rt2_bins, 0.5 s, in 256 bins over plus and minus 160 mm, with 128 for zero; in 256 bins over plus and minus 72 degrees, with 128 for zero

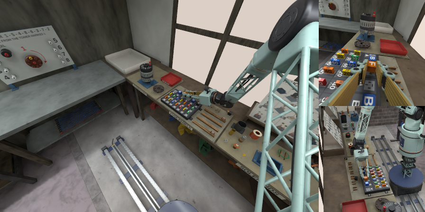R 716 623 59, 0 90 -43, 100 0 0, 26. Base. Camera 35 266 711, 47 48 -74, 71 -70 0

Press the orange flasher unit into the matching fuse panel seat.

0 129 127 121 128 128 128 255 128 128 128
